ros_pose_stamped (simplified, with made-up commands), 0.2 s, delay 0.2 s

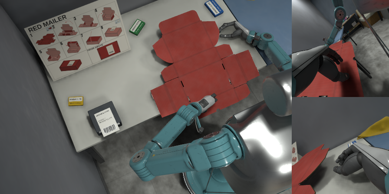R 609 -196 806, 25 93 -26, 97 -23 10, 13, tips 15 30 125, 21 57 126, 4 59 125. L 293 55 786, 9 -29 -95, -28 91 -31, 44, tips 15 -17 125, 21 -77 125, 4 -77 125. Base. Camera 19 512 2122, 31 -14 -94, -42 -91 0
right_pose: {position: {x: 0.6094, y: -0.1964, z: 0.8055}, orientation: {x: -0.604, y: -0.515, z: -0.502, w: 0.344}}
right_gripper: {position: 0.0127}
right_thumb: {thumb_x: 0.0151, thumb_y: 0.0301, thumb_z: 0.1247}
right_index: {index_x: 0.0209, index_y: 0.0570, index_z: 0.1256}
right_middle: {middle_x: 0.0044, middle_y: 0.0586, middle_z: 0.1254}
left_pose: {position: {x: 0.2928, y: 0.0552, z: 0.7861}, orientation: {x: -0.144, y: 0.977, z: -0.153, w: 0.022}}
left_gripper: {position: 0.0443}
left_thumb: {thumb_x: 0.0151, thumb_y: -0.0174, thumb_z: 0.1247}
left_index: {index_x: 0.0211, index_y: -0.0768, index_z: 0.1254}
left_middle: {middle_x: 0.0042, middle_y: -0.0766, middle_z: 0.1248}
base: {forward: 0.0000, left: 0.0000, turn_left: 0.000}

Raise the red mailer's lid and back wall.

right_pose: {position: {x: 0.6097, y: -0.1873, z: 0.8049}, orientation: {x: -0.604, y: -0.515, z: -0.501, w: 0.344}}
right_gripper: {position: 0.0000}
right_thumb: {thumb_x: 0.0152, thumb_y: 0.0396, thumb_z: 0.1248}
right_index: {index_x: 0.0209, index_y: 0.0510, index_z: 0.1256}
right_middle: {middle_x: 0.0044, middle_y: 0.0511, middle_z: 0.1255}
left_pose: {position: {x: 0.2929, y: 0.0552, z: 0.7857}, orientation: {x: -0.145, y: 0.977, z: -0.154, w: 0.022}}
left_gripper: {position: 0.0464}
left_thumb: {thumb_x: 0.0158, thumb_y: -0.0159, thumb_z: 0.1248}
left_index: {index_x: 0.0211, index_y: -0.0767, index_z: 0.1254}
left_middle: {middle_x: 0.0042, middle_y: -0.0768, middle_z: 0.1249}
base: {forward: -0.0001, left: 0.0001, turn_left: 0.000}
